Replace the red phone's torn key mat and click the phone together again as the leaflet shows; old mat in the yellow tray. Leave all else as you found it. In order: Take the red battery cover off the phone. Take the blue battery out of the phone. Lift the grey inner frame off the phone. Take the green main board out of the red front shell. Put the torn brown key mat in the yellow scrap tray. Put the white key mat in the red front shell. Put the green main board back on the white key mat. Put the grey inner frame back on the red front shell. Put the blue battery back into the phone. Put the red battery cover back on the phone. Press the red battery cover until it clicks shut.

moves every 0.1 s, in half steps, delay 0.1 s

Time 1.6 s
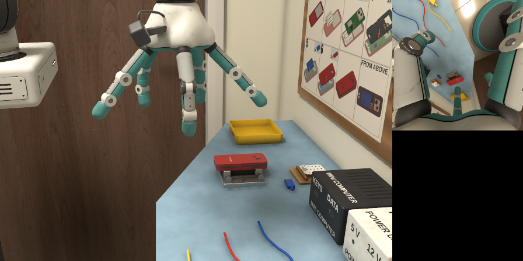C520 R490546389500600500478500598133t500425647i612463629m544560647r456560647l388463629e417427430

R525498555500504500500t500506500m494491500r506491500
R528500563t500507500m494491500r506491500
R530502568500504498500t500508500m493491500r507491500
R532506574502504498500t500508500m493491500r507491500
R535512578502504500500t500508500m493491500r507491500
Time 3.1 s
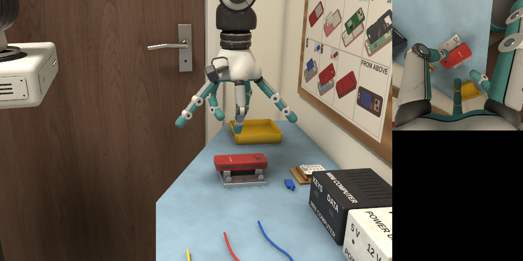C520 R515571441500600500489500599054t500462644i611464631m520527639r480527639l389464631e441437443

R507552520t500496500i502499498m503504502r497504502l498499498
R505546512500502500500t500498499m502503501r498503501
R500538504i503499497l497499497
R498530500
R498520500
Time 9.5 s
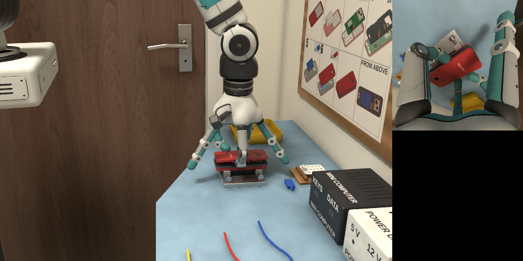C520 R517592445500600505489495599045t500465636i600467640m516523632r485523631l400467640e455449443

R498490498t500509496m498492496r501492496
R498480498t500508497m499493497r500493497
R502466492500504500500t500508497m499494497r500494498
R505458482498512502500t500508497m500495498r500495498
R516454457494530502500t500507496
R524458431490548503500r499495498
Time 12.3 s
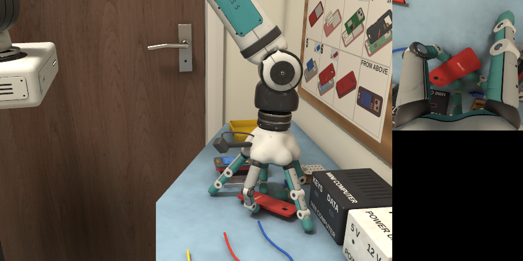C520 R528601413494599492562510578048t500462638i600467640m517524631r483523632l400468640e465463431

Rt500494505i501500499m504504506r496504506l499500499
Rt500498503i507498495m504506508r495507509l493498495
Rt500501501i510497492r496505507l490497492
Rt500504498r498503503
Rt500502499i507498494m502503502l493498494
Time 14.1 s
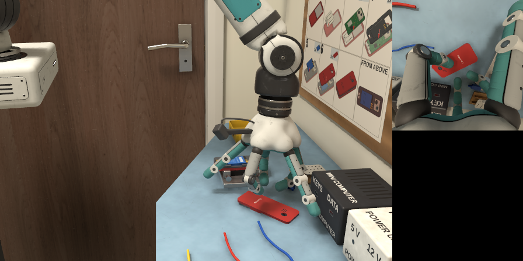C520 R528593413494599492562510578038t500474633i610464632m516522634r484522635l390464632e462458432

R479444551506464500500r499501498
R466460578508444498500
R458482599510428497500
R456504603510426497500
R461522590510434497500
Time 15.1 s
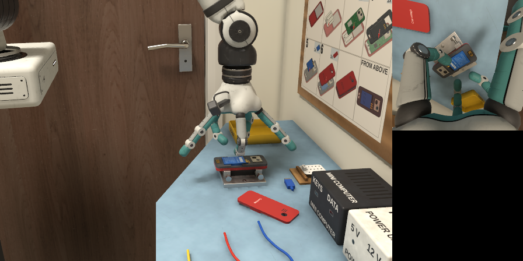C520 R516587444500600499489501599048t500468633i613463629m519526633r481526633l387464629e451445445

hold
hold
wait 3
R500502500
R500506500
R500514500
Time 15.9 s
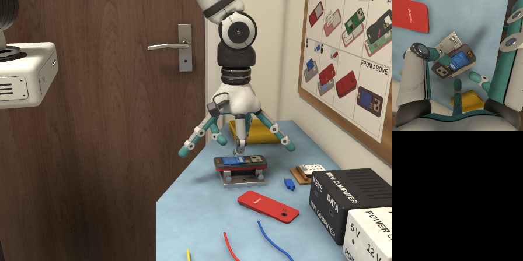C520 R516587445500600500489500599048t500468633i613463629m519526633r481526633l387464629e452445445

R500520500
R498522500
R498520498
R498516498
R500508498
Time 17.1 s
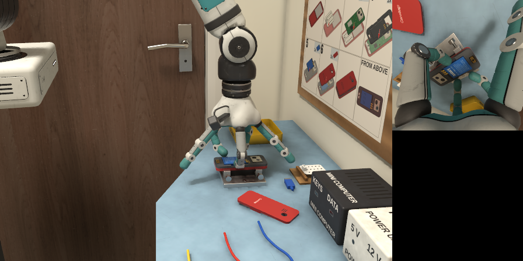C520 R516594445500600500489500599045t500469633i613463629m518525633r482524633l387464629e456449445

Rm497496500r503496500
Rm497496500r503496500
Rt500504500m497496500r503496500
Rt500506500m497496500r503496500
Rm500500499r500500499
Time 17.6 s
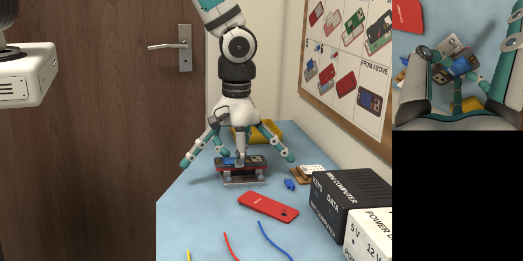C520 R516594445500600500489500599034t500474633i613463629m514520633r486519633l387464629e455449445

Rt500502498i499500501m499498498r501498498l501500501
Rt500503496i495502505m498496496r502495496l505502505
Ri494502505m498495497l506502505
Rt500504497i494502505l506502505
Ri494502505m499496499r501496498l506502505
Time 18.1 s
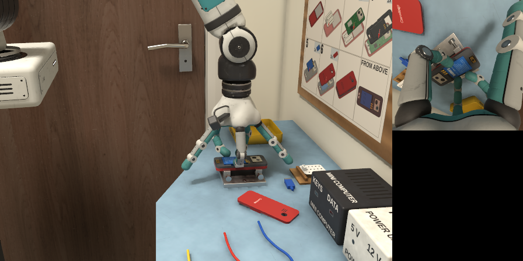C520 R516594445500600500489500599033t500474633i608465634m514520632r487520633l392465634e456449445

Ri494502505l506502505
Ri494502505l506502505
R498494498
R498488498
R495478512500494500500
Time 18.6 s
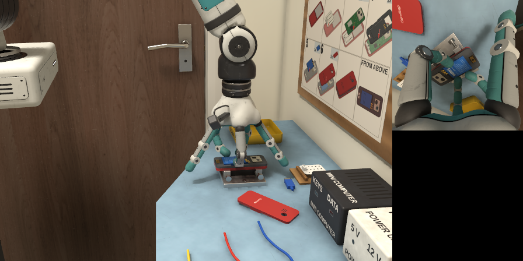C520 R516593445500600500489500599033t500474632i600468640m513520633r487520633l400468640e455449445

R492468539500480500500
R488476573500462500500
R480496603500446500500
R478518609500442500500
R483534593502450500500
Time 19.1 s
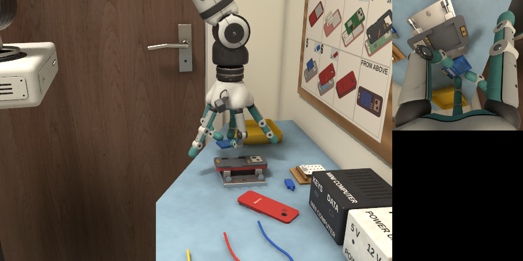C520 R513590462500600500459500591033t500474633i600468640m513520633r487520633l400468640e452446452

R489544561502466500500
R494544526
R496536506m499495498r500495498
R498524498
R498512498
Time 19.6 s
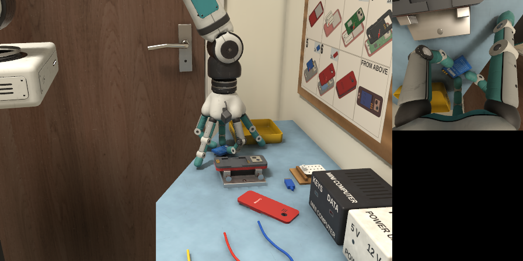C520 R511601473500600500441500581033t500474633i600468640m513519633r487519633l400468640e456452460

R500502498
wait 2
Rt500502499m500498499r500498499
Rt500501500m499500500r501500500
Rt500499500m500501500r500501500
Rm501501500r499501500
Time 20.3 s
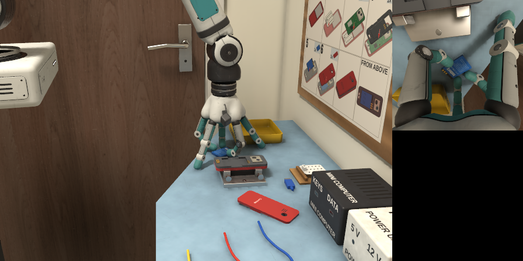C520 R511601473500600500441500581033t500473633i600468640m513519633r487519633l400468640e457453460

Rt500498500m502501500r498501500
Rt500498500m502502500r498502500
Rt500496500m503504500r497504500
Rt500498500m502503500r498503500
hold
hold
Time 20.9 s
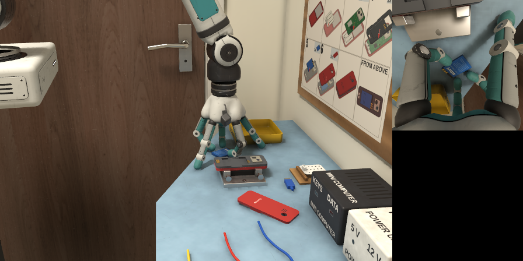C520 R511601473500600500441500581042t500469633i600468640m516523633r484523633l400468640e457453460

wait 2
R500492498t500497502i502499499m503504502r497504502l495498496
R500482496t500497501i508497494m503504501l489496491
R502466494500506500500t500498501i512496490l491497492
R502452492500514500500i510497492l495498496
R503450488500522500500i507498494l495498495
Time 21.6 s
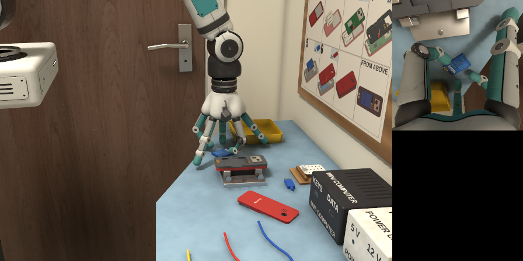C520 R512598473500600500443500582050t500467634i605466636m519527634r481527634l393465634e455451460

R507456484498532500500
R513472479498542502500i502499498
R517484475498552502500
R518494471498560502500l497499498
R518496467496568502500
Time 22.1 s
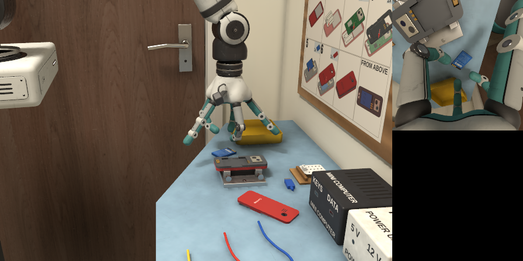C520 R514589469499600499473501596050t500467634i612463630m519527634r480527635l391464633e452447457

R520500463496574502500l497499497
R522500463496578500500
R524498463496580500500
R524498461496582502500l499500499
R524498461496582502500
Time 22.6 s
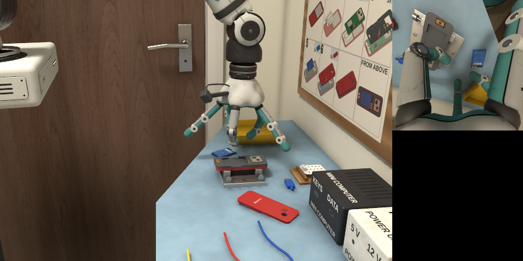C520 R520589459496600497540504592050t500467634i612463629m519527634r480527635l388463630e455449453

R522498461496578500500
R520498465496572500500
R518500469496566502500
R516498473498558500500
R513498475498550500500
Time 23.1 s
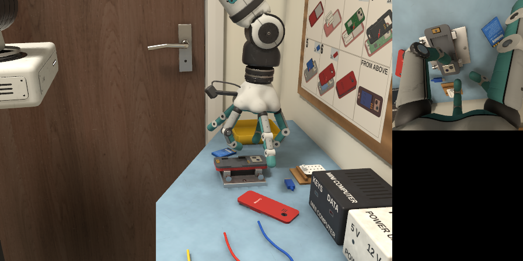C520 R526589450493600498589508545050t500467634i612463629m519527634r480527635l387463629e459453448

R509498481498538500500
R507500486498528500500
R505498490498518500500
R502498494500510500500
R500498498500504500500
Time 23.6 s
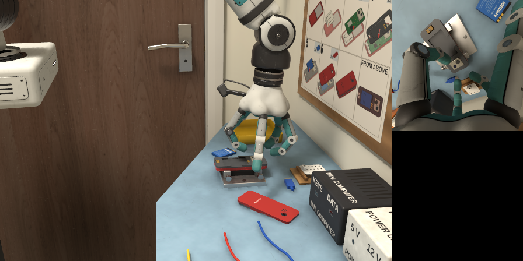C520 R529589446491600499599509513050t500467634i612463629m519527634r480527635l387463629e461455446

R498498498500502500500
hold
hold
hold
R498502500
R498506500
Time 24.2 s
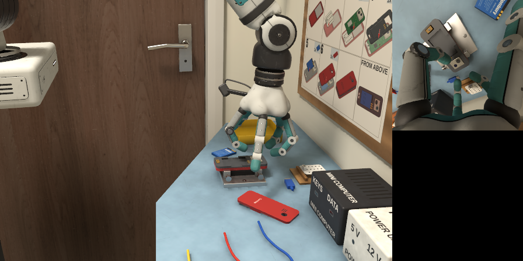C520 R529589445491600499599509510050t500467634i612463629m519527634r480527635l387463629e461455445

R498514500
R498518500
R498522498
R500520498
R500516498
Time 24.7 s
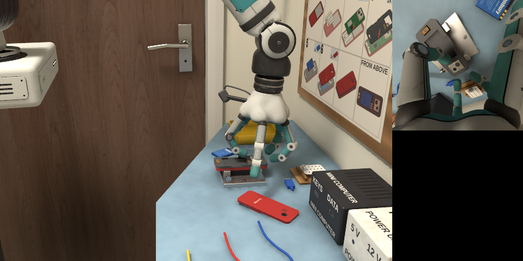C520 R529593445491600499599509511050t500467634i612463629m519527634r480527635l387463629e463458445

R498508500
R498502500
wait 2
R500500500t500503498m498497498r502498498
Rt500505498m497496498r503496498
Rt500504499
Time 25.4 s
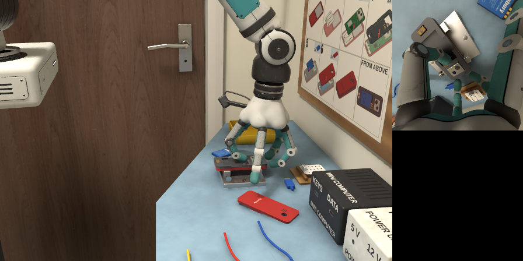C520 R529595445491600499599509511049t500467634i612463629m519527634r481527634l387463629e464459445

R500498498t500498501m497496500r502497500
R502498498m497496500r503496500
Rm497496500r503496500
Rm497496500r503495500
Rt500501500m500499500r500499500
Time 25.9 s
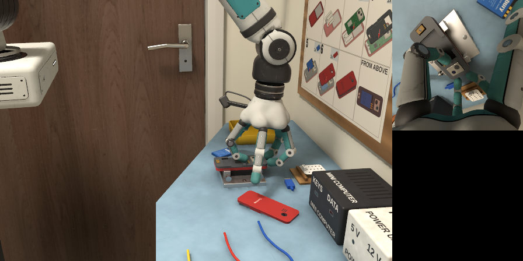C520 R529595445491600499599509511040t500467634i612463629m515521633r485521633l387463629e464459445

Rt500508496i499500501m497495496r503495496l502501502
R496496498t500514492i496501503m494491493r506491492l506502505
R498494498t500517489i493502506m492487489r509487489
R498494500t500516490i494502505l506502505
R500494500i494502505m494487492r506487492l506502505
R500496500i494502505m495488493r505488493l506502505
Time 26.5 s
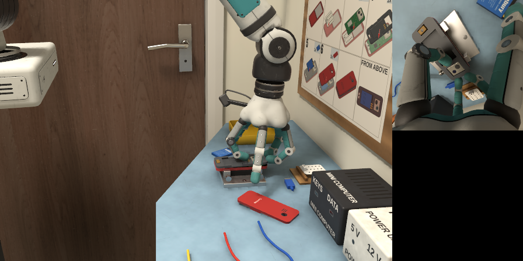C520 R529594445491600499599509511035t500470633i606465635m512520631r489520631l394466635e464459445

R500496498i494502504r504488493l506502504
R498496498i495502504l506502504
R498496500t500516489m496488493l507502504
R498496500i497501502r504488493l507502504
R498496500i500501500l507502504
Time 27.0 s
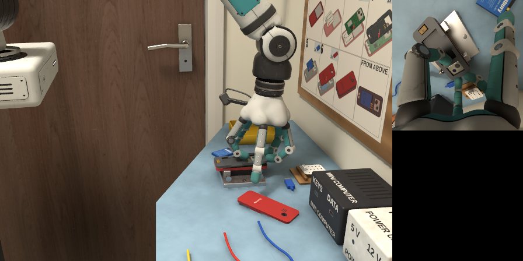C520 R529594445491600499599509511034t500469633i599468640m512519631r488519631l404469641e463459445

R498494498i501500499l506502503
Ri499500500m497488493r503488493
R498494498
R498494500i496501502m497489494r503489494
R498494500t500517487i496502502
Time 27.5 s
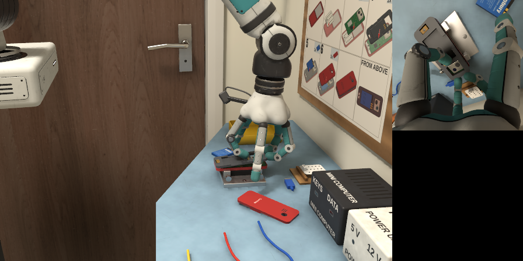C520 R529593445491600499599509511033t500469634i597468642m512518630r488518630l410471645e463458445

R498492500i495502502m498490495r502490495
R500490498
R500490498i496501502
R498490498
R498490500
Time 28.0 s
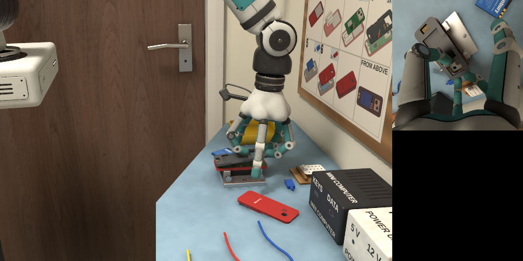C520 R529591445491600499599509511033t500468634i590471644m512517630r488517630l410471645e462457445

R498492500
R498494500t500518485r501490496
R498496498
Rm499490495
hold
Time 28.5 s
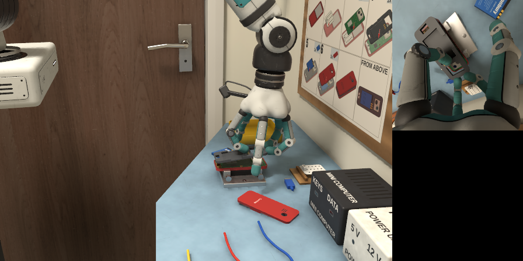C520 R529590445491600499599509511033t500468634i589471645m512517630r488517630l410471645e461456445

hold
Ri510497494m499490496l490497494
Ri512496493l488496493
Ri512496493l488496492
Ri510497493r501490496l490497492
Ri508497493l491497493
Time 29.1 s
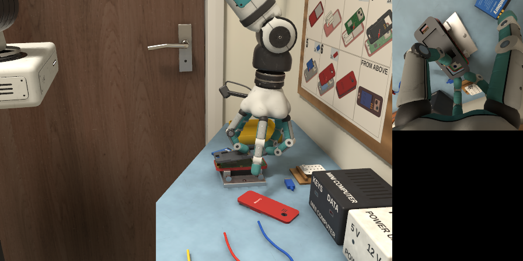C520 R529590445491600499599509511033t500468634i601467638m512517630r488517630l399467638e461456445

Ri507498494l491497493
Ri507498494
hold
hold
R496494496500498500500t500512492m499494498r501494498l499500499
